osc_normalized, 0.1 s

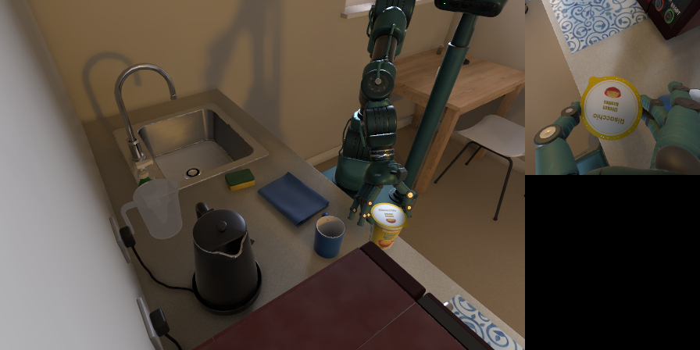R 277 323 1037, 21 53 -82, 91 -42 -4, 84, tips 0 -56 144, 35 86 141, 12 47 146, -12 45 146, -35 86 141. Camera 853 626 1652, -40 -65 -64, -84 53 -1

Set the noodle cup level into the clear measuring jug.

[0.042, -0.036, 0.104, 0.000, 0.000, -0.021, -0.10, 0.000, 0.000, 0.000, 0.000, -0.008, 0.003, 0.000, 0.000, 0.000, 0.000, 0.000, 0.000, 0.000, -0.008, 0.003]
